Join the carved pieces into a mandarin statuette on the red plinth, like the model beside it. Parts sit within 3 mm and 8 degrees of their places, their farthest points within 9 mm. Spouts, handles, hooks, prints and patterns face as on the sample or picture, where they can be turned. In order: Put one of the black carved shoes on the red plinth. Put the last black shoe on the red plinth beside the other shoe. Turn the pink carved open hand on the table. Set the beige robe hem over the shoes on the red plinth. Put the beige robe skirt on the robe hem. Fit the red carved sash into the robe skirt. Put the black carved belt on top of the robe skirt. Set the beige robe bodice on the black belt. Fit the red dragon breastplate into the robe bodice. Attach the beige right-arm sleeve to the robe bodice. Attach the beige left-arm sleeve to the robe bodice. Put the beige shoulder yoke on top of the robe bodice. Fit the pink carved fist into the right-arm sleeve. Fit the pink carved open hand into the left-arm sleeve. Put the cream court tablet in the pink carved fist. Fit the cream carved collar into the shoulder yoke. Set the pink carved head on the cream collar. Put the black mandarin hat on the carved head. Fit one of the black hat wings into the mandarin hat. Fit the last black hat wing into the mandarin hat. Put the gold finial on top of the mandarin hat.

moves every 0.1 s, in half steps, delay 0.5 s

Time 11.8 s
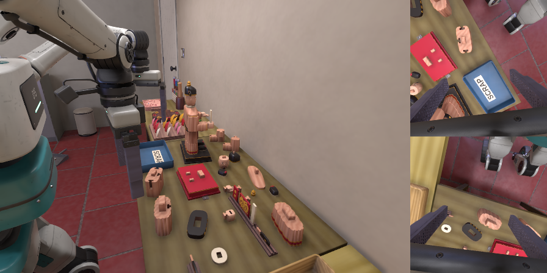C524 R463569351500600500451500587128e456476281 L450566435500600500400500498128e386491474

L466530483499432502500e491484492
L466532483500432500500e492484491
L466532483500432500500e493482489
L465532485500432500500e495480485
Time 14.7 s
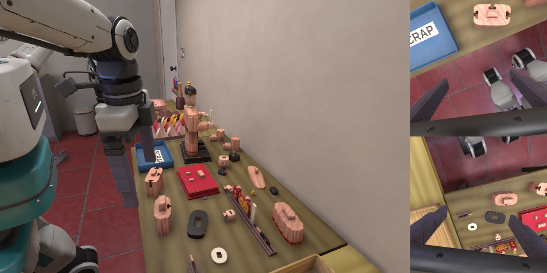C524 R474564341505599510508490599128e449481266 L425588424500600500510500401128e380481469

R508508486518564522500e492562461
R506510494518562524500e497566468
R501512503518560529500e505568475
R499516511517558530500e513572482
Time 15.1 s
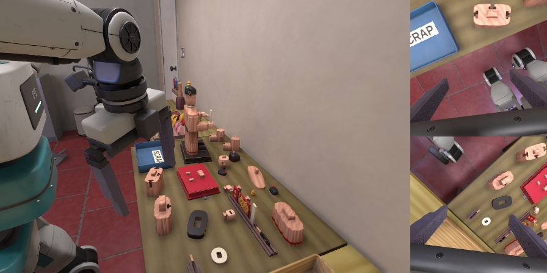C524 R479562335505598521553480582128e444490254 L425588424500600500510500400128e380481469

R496518519513554533500e520572489
R490518529510550535500e531568499
R486516536507546536500e537566507
R486516540505542535500e542560515
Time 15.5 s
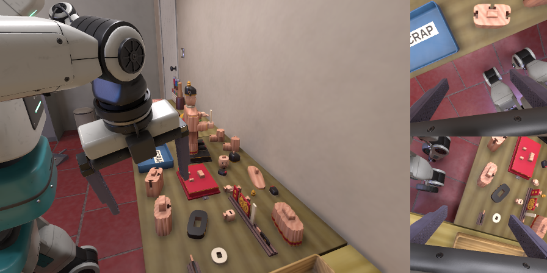C524 R480564332501594533588483544128e442504246 L425588424500600500510500400128e380481469

R483514546501540535500e546554524
R480512546495536534500e551542531 Le500498500
R478510547491532532500e555530536
R477508549488532530500e556520543
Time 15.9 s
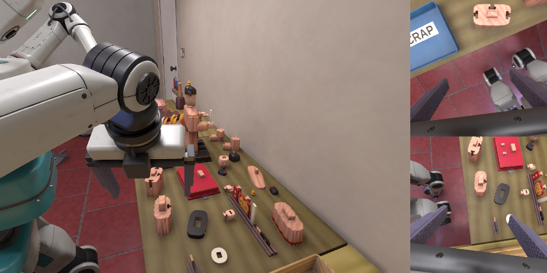C524 R479568337493590544600506505128e446519244 L425588424500600500510500401128e380480469

R479510545483530525500e554510547
R481508537479530520500e551498548
R484506532478528515500e547490547
R487506527475528511500e544482548
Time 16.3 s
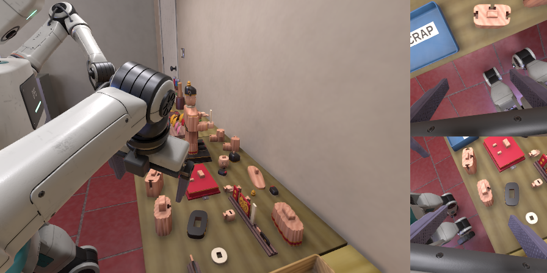C524 R475571347483587547593530477128e456531248 L425588424500600500510500401128e380480468

R490506522474528508500e537472549 Le500498500
R493506517475528504500e531464547
R496504511475528500500e526466543
R501502507475528495500e522464538
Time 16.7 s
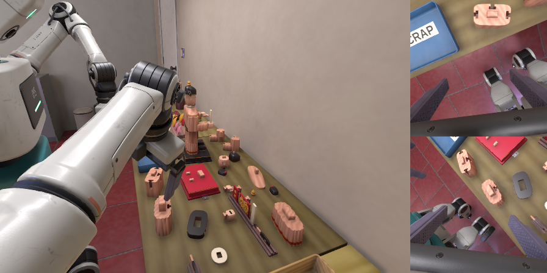C524 R471573356477589539578541452128e468533259 L425588424500600500510500400128e380480468

R505502503477526492500e517460535
R510502499480526491500e511460534
R511500497482524492500e506458529
R512498495484522491500e505464528
